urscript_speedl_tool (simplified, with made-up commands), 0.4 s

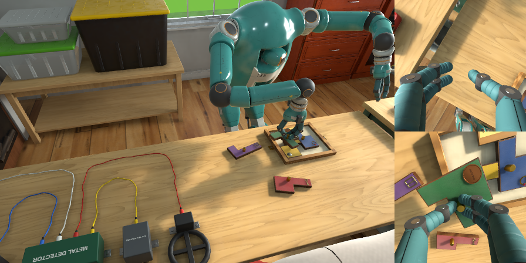R 392 718 769, 1 100 0, 100 -1 6, 3, tips 0 -13 144, 12 5 146, -12 8 146. L 819 620 920, 23 92 -31, -75 -4 -67, 24, tips 0 21 145, 12 -20 146, -12 -20 146. Base. Camera 1537, 0 67 74, 100 -1 0

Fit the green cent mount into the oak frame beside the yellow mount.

right: speedl(in_tool([0.069, 0.030, 0.001, 0.01, 0.00, -1.42]), a=5)
right: rq_move(255)
right: set_thumb([0.000, 0.000, 0.000])
right: set_index([0.000, 0.000, 0.000])
right: set_middle([0.000, 0.000, 0.000])
left: speedl(in_tool([0.000, 0.000, 0.000, 0.00, 0.00, 0.00]), a=5)
left: rq_move(207)
left: set_thumb([0.000, 0.000, 0.000])
left: set_index([0.000, 0.000, 0.000])
left: set_middle([0.000, 0.000, 0.000])
set_base([0.000, 0.000, 0.000])
